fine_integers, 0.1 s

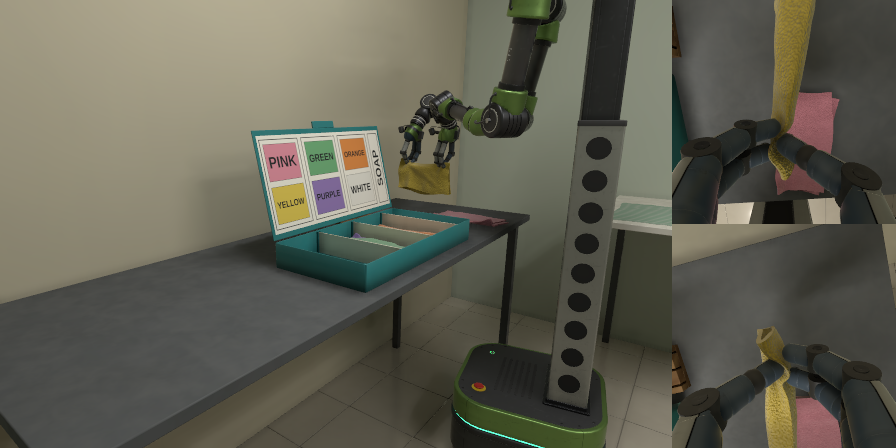R 551 -205 215, 19 -8 -98, -34 -94 1, 0, tips 0 -8 142, 12 7 144, -12 8 144. L 386 -137 215, 13 -3 -99, -34 -94 -1, 0, tips 0 3 140, 12 -11 145, -12 -15 144. Base. Camera -73 1602 399, 46 -86 -23, -88 -47 0
55142,-20469,21452,30287,-5295,3200,0,0,-840,14157,1151,736,14404,-1152,811,14446,38576,-13673,21511,30768,-5320,2061,0,0,258,14047,1152,-1126,14484,-1151,-1492,14382,0,0,0

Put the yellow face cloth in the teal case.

53140,-17629,22204,30071,-5677,3641,0,0,1205,12946,1152,-963,13544,-1151,-956,13530,36569,-10516,22237,30713,-5722,2172,0,0,-1638,12849,1151,922,13570,-1152,-63,13773,-3,7,4
